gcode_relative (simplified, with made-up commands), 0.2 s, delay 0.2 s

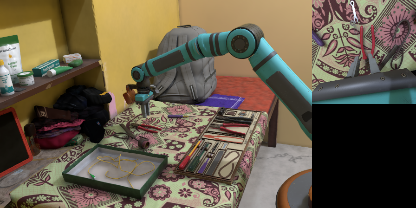R 688 -684 78, 0 0 -100, 62 78 0, 26. Base. Camera 932 830 725, -18 -91 -36, -97 23 -8

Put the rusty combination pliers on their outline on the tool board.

G91 G1 X0.1 Y-0.1 Z-0.3 A0.0 B0.0 C0.2 S26.2
